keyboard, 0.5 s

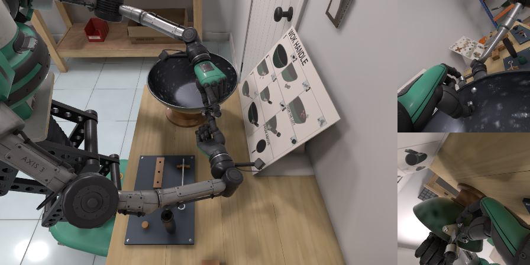R 30 535 492, -20 -56 80, -19 83 53, 0, tips 7 40 124, 25 53 126, 7 45 69, -10 42 61, -22 40 55. L 33 502 489, 19 87 -46, -32 50 80, 44, tips 15 -9 125, 15 -92 125, 6 -45 63, -10 -43 56, -22 -42 51. Base. Camera 646, -1 78 62, 100 1 0

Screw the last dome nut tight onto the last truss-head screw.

R> thumb 5 -1 0 index -2 0 0 L> x15
